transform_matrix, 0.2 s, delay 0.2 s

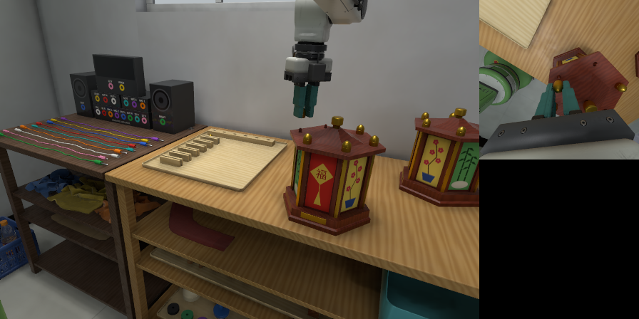R 556 -351 247, 1 0 -100, 72 -69 0, 18. Base. Camera -140 -537 415, 82 42 -39, 46 -89 3
matrix: 0.689 0.725 0.006 0.556 0.725 -0.689 -0.001 -0.351 0.004 0.005 -1.000 0.247; gripper: 0.018
base: 0.000 0.000 0.000

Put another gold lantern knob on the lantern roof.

matrix: 0.689 0.725 0.006 0.556 0.725 -0.689 -0.001 -0.351 0.003 0.005 -1.000 0.238; gripper: 0.010
